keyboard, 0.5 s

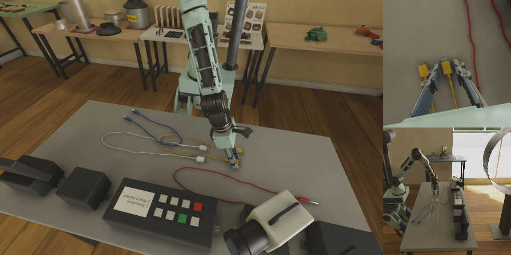R 171 574 382, 36 93 -10, -27 0 -96, 33. Base. Camera 1398, 0 72 70, 100 0 0

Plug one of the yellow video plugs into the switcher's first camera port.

> x32
